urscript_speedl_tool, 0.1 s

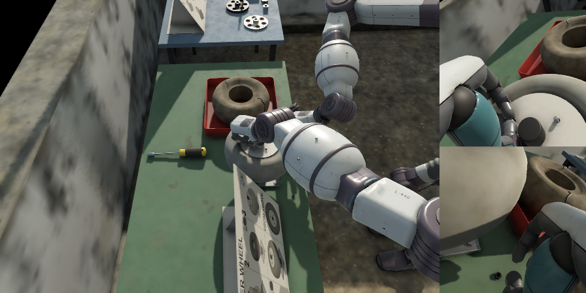R 227 1007 780, -9 99 -10, -75 0 66, 6, tips 25 39 133, 26 77 135, 9 54 93. L 56 872 674, 9 99 11, 79 0 -61, 0, tips 24 -47 133, 27 -71 136, 9 -54 89. Base. Camera 1043, -4 80 60, 100 4 0

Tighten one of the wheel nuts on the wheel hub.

speedl(in_tool([0.000, 0.000, 0.000, 0.00, 0.00, 0.00]), a=5) # right
rq_move(243) # right
set_thumb([0.000, 0.000, 0.000]) # right
set_index([0.000, 0.000, 0.000]) # right
set_middle([0.000, 0.000, 0.000]) # right
speedl(in_tool([0.000, 0.000, 0.000, -0.15, 0.00, 1.00]), a=5) # left
rq_move(255) # left
set_thumb([0.000, 0.000, 0.000]) # left
set_index([0.000, 0.000, 0.000]) # left
set_middle([0.000, 0.000, 0.000]) # left
set_base([0.000, 0.000, 0.00])
